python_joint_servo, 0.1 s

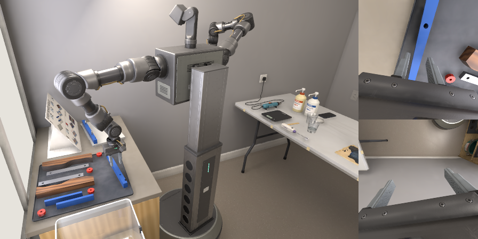R joints -11 122 9 121 -69 24 132, 364 -504 406, 0 0 -100, 0 100 0, 110. L joints 38 94 -126 130 -3 -37 83, 67 476 70, 0 0 -100, 11 99 0, 36. Torso joints 869. Base. Camera -939 873 869, 69 -57 -45, -62 -78 4
right.servo_j([-0.198, 2.125, 0.159, 2.120, -1.209, 0.420, 2.299])
right.gripper.move(0.110)
left.servo_j([0.662, 1.635, -2.201, 2.276, -0.045, -0.654, 1.447])
left.gripper.move(0.036)
torso.move(0.869)
base.move(0.000, 0.000, 0.000)

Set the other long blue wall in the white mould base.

left.servo_j([0.660, 1.629, -2.202, 2.271, -0.040, -0.653, 1.448])
